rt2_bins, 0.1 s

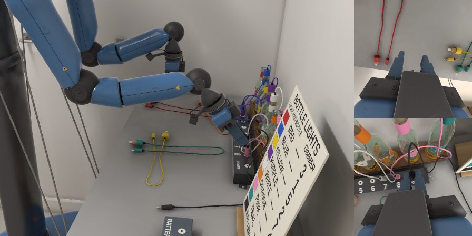R 678 -114 129, 64 1 -77, 1 -100 0, 12. L 420 251 127, 0 0 -100, 0 -100 0, 41. Base. Camera 586 -1146 675, -9 90 -43, 99 12 3

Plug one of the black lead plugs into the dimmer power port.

0 130 128 127 128 128 128 255 128 128 128 128 128 128 144 128 128 128
